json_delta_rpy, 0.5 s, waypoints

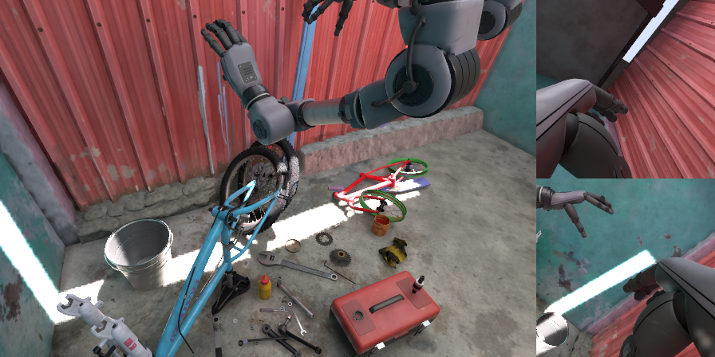R 441 -111 1127, 31 32 -90, 23 89 40, 96, tips 15 -12 123, 26 105 124, 5 106 125, -16 106 122, -40 102 103. L 407 266 1121, 100 0 -2, -2 -1 -100, 96, tips 15 12 123, 26 -105 124, 5 -106 125, -16 -106 122, -40 -102 103. Base. Camera -221 643 1335, 60 -49 -64, -63 -78 1

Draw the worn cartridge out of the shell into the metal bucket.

{"right": {"position": {"x": 1.1, "y": 0.3, "z": 0.7}, "rotation": {"roll": 0.2, "pitch": -0.1, "yaw": 0.0}, "thumb": {"thumb_x": -0.1, "thumb_y": 0.1, "thumb_z": 0.0}, "index": {"index_x": 0.0, "index_y": -0.1, "index_z": 0.0}, "ring": {"ring_x": 0.0, "ring_y": -0.1, "ring_z": 0.0}}, "left": {"position": {"x": 0.9, "y": 0.2, "z": 0.4}, "rotation": {"roll": 0.0, "pitch": -0.2, "yaw": 0.2}, "thumb": {"thumb_x": 0.0, "thumb_y": -0.1, "thumb_z": 0.0}, "index": {"index_x": 0.0, "index_y": 0.1, "index_z": 0.0}, "middle": {"middle_x": 0.0, "middle_y": 0.1, "middle_z": 0.0}}, "base": {"forward": -18.6, "left": -133.5, "turn_left": 14.7}}
